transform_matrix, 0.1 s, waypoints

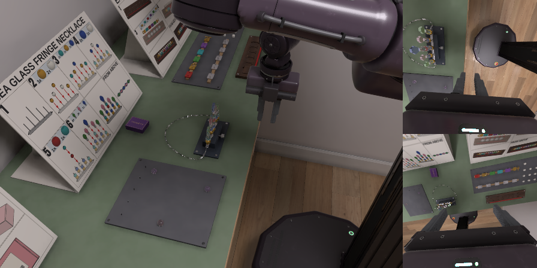R 539 -166 360, 0 0 -100, 0 -100 0, 110. L 291 66 149, 0 0 -100, -100 -9 0, 21. Camera 206 757 724, 25 -68 -68, -94 -35 1
right matrix: 1.000 0.000 -0.001 0.539 0.000 -1.000 0.000 -0.166 -0.001 0.000 -1.000 0.360; gripper: 0.110
left matrix: 0.092 -0.996 0.001 0.291 -0.996 -0.092 0.002 0.066 -0.002 -0.001 -1.000 0.149; gripper: 0.021

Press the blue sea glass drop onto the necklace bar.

right matrix: 1.000 0.000 -0.001 0.539 0.000 -1.000 0.000 -0.165 -0.001 0.000 -1.000 0.360
left matrix: 0.092 -0.996 0.002 0.290 -0.996 -0.092 0.002 0.067 -0.002 -0.002 -1.000 0.148
